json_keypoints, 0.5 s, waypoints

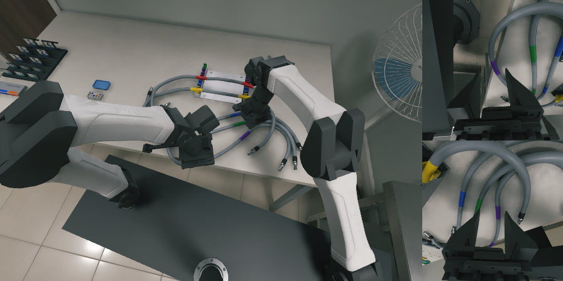R 467 12 72, -11 17 -98, -61 -79 -7, 49. L 242 176 64, 16 -20 -97, 91 42 6, 49. Camera 14 21 707, 44 16 -89, 34 -94 0
{"right": {"points": [480.0, -8.3, 189.5, 488.4, 38.9, 74.3, 446.3, -15.2, 69.6]}, "left": {"points": [222.7, 200.5, 179.6, 273.1, 190.8, 65.7, 210.2, 162.0, 61.4]}}

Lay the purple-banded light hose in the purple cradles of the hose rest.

{"right": {"points": [476.9, -5.0, 169.7, 480.6, 37.5, 52.4, 441.3, -18.9, 50.9]}, "left": {"points": [223.9, 192.4, 162.5, 273.8, 187.1, 48.1, 212.9, 154.2, 44.0]}}
